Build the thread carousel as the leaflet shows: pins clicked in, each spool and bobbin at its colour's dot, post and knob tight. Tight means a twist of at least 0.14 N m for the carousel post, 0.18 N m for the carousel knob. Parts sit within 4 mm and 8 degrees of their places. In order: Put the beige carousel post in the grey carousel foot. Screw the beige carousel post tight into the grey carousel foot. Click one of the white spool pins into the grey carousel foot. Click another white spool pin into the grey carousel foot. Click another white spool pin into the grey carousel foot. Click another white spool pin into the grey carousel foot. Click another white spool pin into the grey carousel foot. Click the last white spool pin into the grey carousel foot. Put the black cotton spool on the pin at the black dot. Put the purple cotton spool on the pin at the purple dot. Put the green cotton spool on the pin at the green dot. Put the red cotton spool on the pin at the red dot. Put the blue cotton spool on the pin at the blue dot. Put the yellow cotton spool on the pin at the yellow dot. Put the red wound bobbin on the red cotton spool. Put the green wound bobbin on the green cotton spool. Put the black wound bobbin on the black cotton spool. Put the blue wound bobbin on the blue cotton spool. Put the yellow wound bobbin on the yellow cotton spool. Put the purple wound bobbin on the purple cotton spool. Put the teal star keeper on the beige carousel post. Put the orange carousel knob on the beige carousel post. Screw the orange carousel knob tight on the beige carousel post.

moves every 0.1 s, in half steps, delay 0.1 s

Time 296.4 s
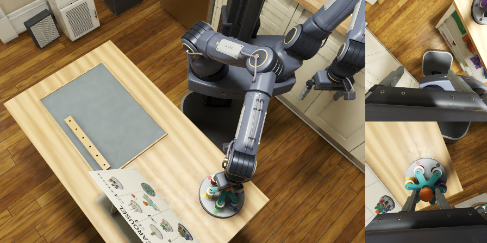C562 R550764324500600500594500533043e570687397 L627726393500600500400500498110e655649464

R498500502500410500500e486488498
R498498500500388500500
R500498502500386500500
R500498502500386500500
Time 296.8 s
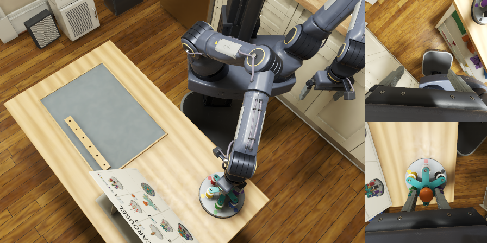C562 R550764323500600500559500581043e566684397 L627726393500600500400500498110e655649464

R498498502498386498500e478482499
R498498502500388498500
R498498502500386500500
R498498502498388500500
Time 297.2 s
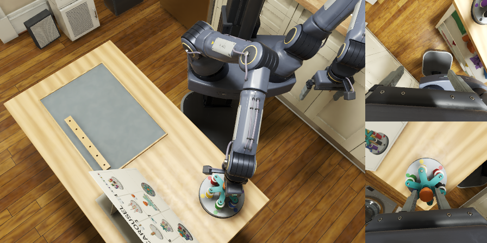C562 R550764323500600500470500595043e561680397 L627726393500600500400500498110e655649464

R497498504498388500500
R500498502500388500500e474488497
R500498502500388500500
R500498502500388500500
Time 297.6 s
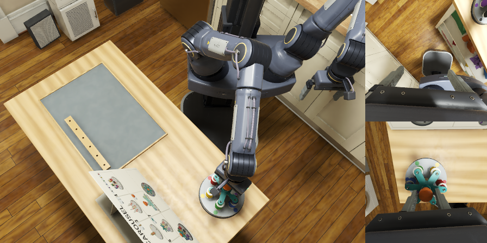C562 R550764323500600500410500543043e555676396 L627726393500600500400500498110e655649464

R498498502500390500500
R498498502500398500500
R498498502500406500500e478494495
R500498502500402500500
